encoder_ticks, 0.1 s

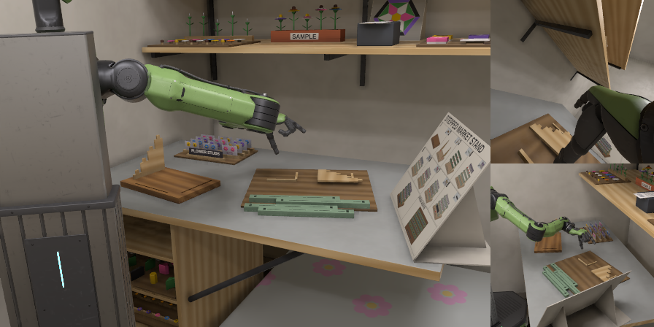R joints -15 73 108 -102 103, 364 -636 147, -1 -58 -82, 3 -82 58, 69, tips 15 -10 123, 15 104 124, 6 43 74, -10 40 66. Torso joints 643. Base. Camera -1161 -301 559, 95 -11 -30, -13 -99 -3
1877,2878,3272,885,3214,69,15,-10,123,15,104,124,6,43,74,-10,40,66,643,0,0,2048

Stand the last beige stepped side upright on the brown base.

1916,2845,3225,1009,3159,49,15,6,124,15,90,125,6,43,74,-10,40,66,643,0,0,2048
